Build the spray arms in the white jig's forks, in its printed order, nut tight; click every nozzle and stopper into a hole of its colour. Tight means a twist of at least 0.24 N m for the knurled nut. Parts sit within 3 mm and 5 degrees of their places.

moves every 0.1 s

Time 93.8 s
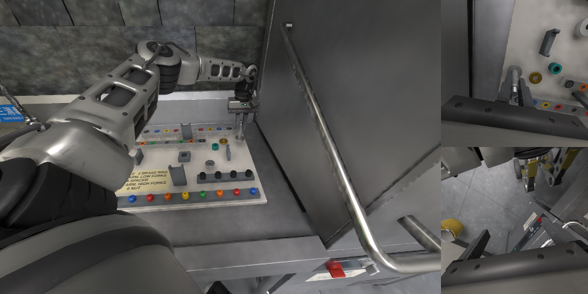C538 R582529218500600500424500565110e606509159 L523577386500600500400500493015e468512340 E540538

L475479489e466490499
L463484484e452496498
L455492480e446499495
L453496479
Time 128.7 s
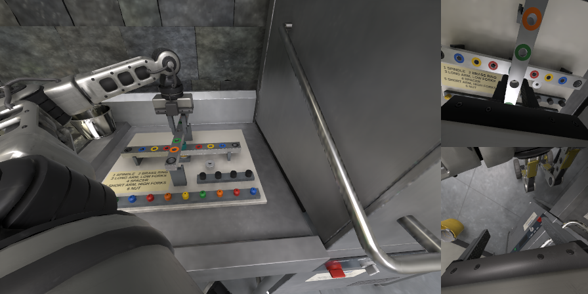C538 R582529218500600500424500565110e606509159 L466568361500600500600500507028e408528321 E540538

L500507500
L500508500
L500508500
L500508500
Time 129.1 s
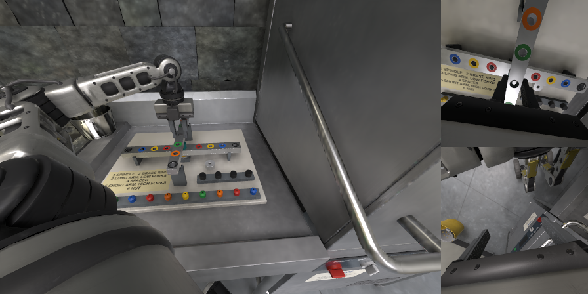C538 R582529218500600500424500565110e607509159 L466571362500600500600500507028e408528321 E540538

L500508500
L500507500
L500506500
L500506500
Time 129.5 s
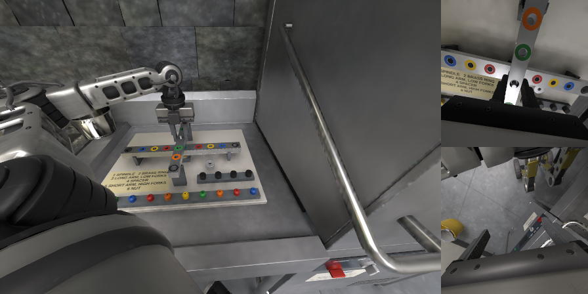C538 R582529218500600500424500565110e607509159 L466575362500600500600500507028e408529321 E540538

hold
hold
L500501500500500500513
hold
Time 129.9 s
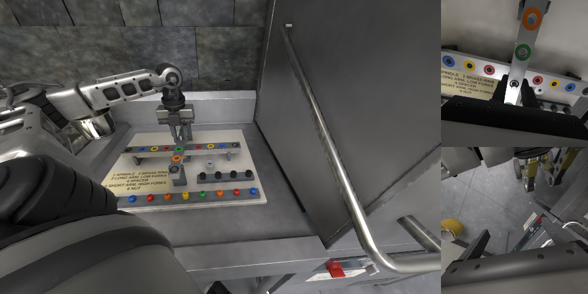C538 R582529218500600500424500565110e606509159 L466576362500600500600500507034e408529321 E540538

hold
hold
L500499499
L500494499
L501487500
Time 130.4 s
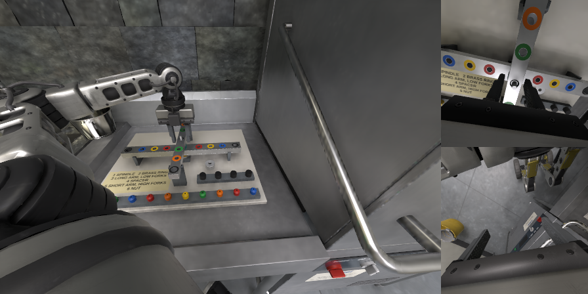C538 R582529218500600500424500565110e606509159 L466575361500600500600500507041e407529320 E540538

L503476499500499500500
L508469497500497500512
L522480490500491500500
L537498484500486500500
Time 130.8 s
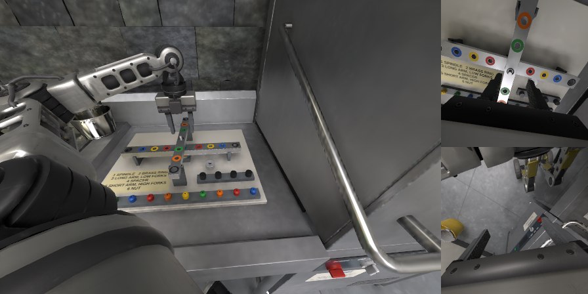C538 R582529218500600500424500565110e607509159 L471565359500600500599500514053e411527324 E540538

L545509481500483500500
L544514481500483500500
L534525484500486500500e519496513
L523536489499490499500e512500508
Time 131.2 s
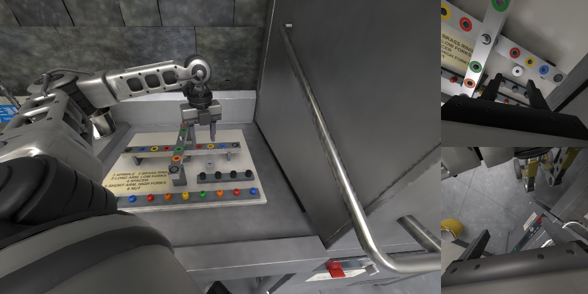C538 R582530218500600500424500565110e606509159 L489572351499600500593501537053e420525331 E540538

L512540495500495499500
L503539498
L500528500
L499517500
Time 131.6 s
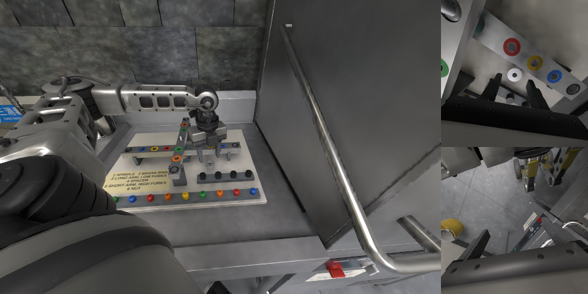C538 R582530218500600500424500565110e607509159 L492588350500600500591500541053e422527332 E540538

L500508500
hold
hold
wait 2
L500502501
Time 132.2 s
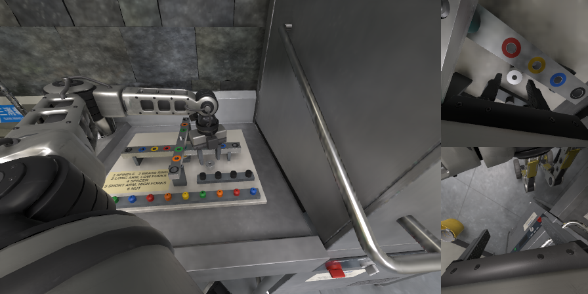C538 R582530218500600500424500565110e607509159 L492590350500600500591500541053e422528332 E540538

L500506501
L500511501
L500514500
L500512500
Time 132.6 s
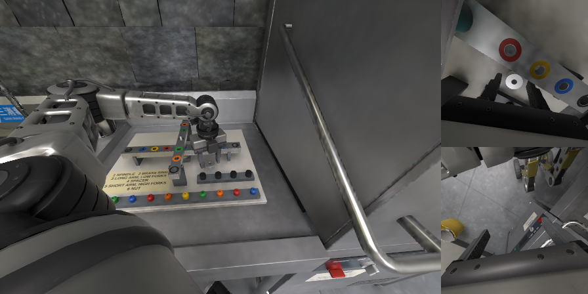C538 R582530218500600500424500565110e607509159 L492595350500600500591500541053e423529332 E540538

L500508500
L500504500
hold
hold
L500500500499500500460
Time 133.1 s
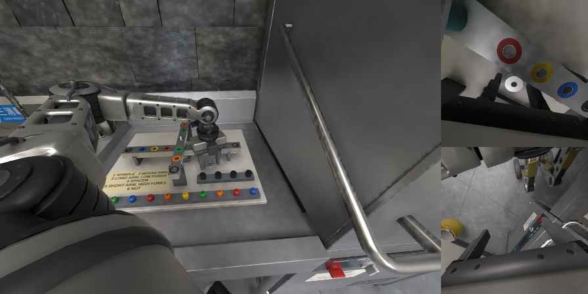C538 R582530218500600500424500565110e607509159 L492596350500600500591500541053e423529332 E540538

L500500500499500500460
L500500500500500500460
L500500500500500500490
L500499500500500500490
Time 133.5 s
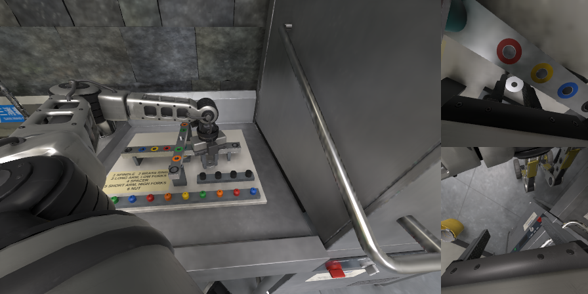C538 R582530218500600500424500565110e607509159 L492596350500600499591500541033e423529333 E540538

L500494500500500500490
L500485500
L500473500
L500462500500499500500
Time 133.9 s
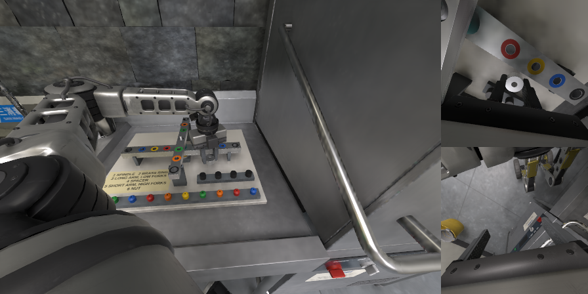C538 R582530218500600500424500565110e607509159 L492587350500600500591500541033e422528332 E540538

L495460502500494500500
L490464504500488500500
L487474506500485500500
L486484506500483500500
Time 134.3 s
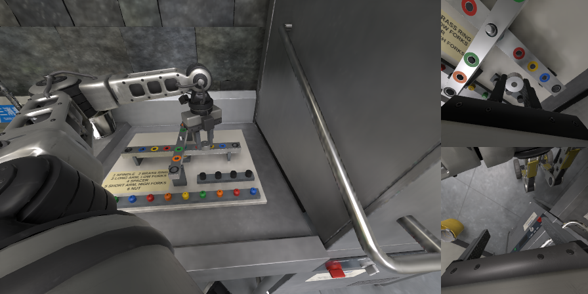C538 R582530218500600500424500565110e607509159 L487574352500600500582500557033e419526330 E540538

L485490507500482501500
L485491507500481501500
L485492507500482500500
L485492506500482500500
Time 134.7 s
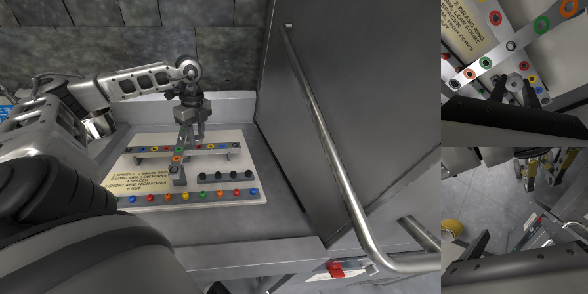C538 R582530218500600500424500565110e607509159 L481570355500600500563500578033e416526328 E540538

L485492506500482500500
L485491506500482500500
L485491507500482500500
L485491507500482500500
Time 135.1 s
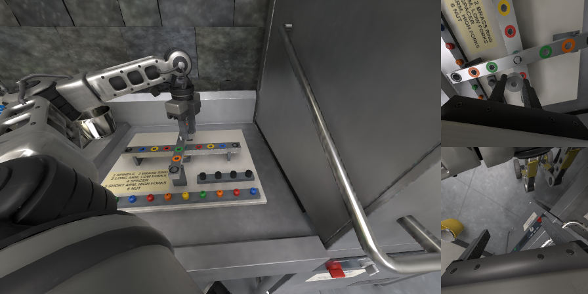C538 R582530218500600500424500565110e607509159 L474566358500600500539500592033e412527325 E540538

L485491507500482500500
L485492506500482500500
L486495505500483500500
L488499505500486500500
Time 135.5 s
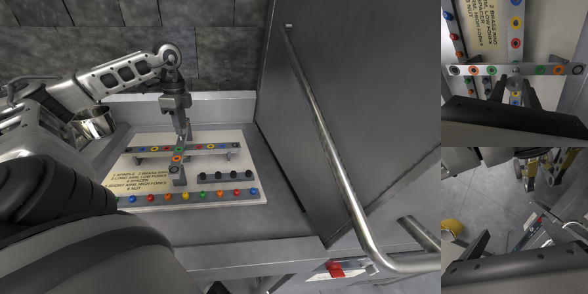C538 R582530218500600500424500565110e607509159 L468564361501600500513500599033e410527323 E540538

L492505504500491501500
L496509502500495501500
L499507500
hold
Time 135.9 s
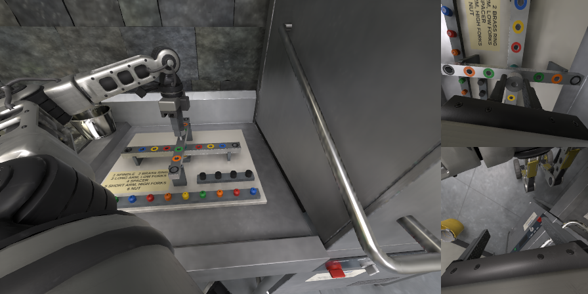C538 R582530218500600500424500565110e607509159 L466566362500600500507500600033e409528322 E540538

hold
hold
L500502500
L500505500
L500507500
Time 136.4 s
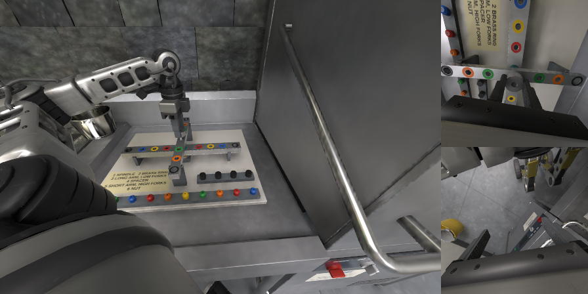C538 R582530218500600500424500565110e607509159 L466568362500600500507500600033e408528321 E540538

L500507500
L500506500500500499500
L500506500500504499500
L500503500500521500500
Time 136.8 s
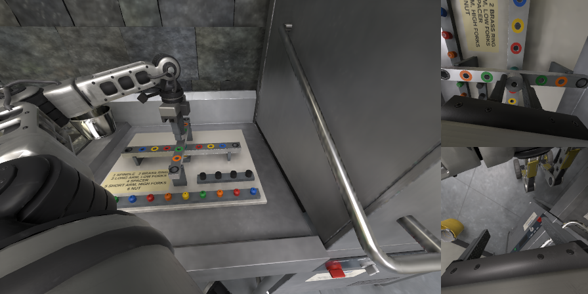C538 R582530218500600500424500565110e607509159 L466570362500600500513500599033e408528321 E540538

L501501500500540500500
L501501500500549500500
L501501500500551500500
L501501500500552500500
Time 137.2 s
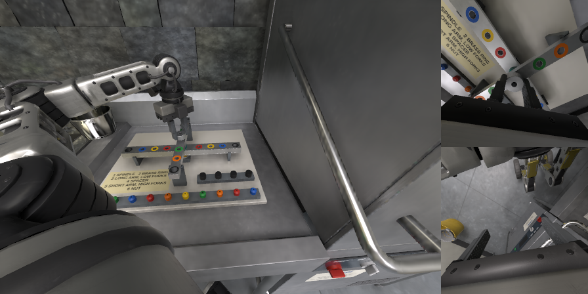C538 R582530218500600500424500565110e607509159 L466570362500600500576500565033e408528321 E540538

L500501500501552500500
L500501500501551500500
L500501500500551500500
L500501500500551500500
